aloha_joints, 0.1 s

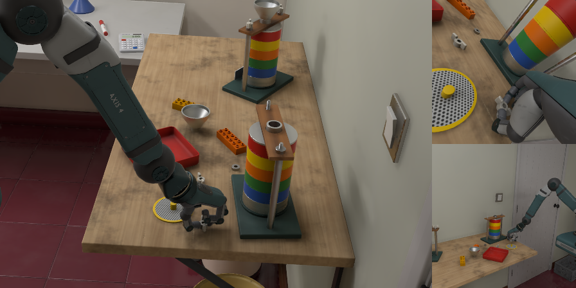R joints -34 40 115 -12 0, 503 316 7, 0 0 -100, 83 56 0, 5, tips 17 31 106, 18 59 108, 7 44 67. Torso joints 665. Base. Camera 654 -562 815, -13 82 -55, 98 19 5
[-0.591, 0.706, 2.004, -0.211, 0.001, 0.06, 0.017, 0.031, 0.106, 0.018, 0.059, 0.108, 0.007, 0.044, 0.067, 0.665, 0.000, 0.000, 0.000]

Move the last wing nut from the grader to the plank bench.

[-0.591, 0.729, 1.999, -0.233, 0.001, 0.03, 0.018, 0.033, 0.105, 0.018, 0.057, 0.107, 0.007, 0.044, 0.067, 0.665, 0.000, 0.000, 0.000]
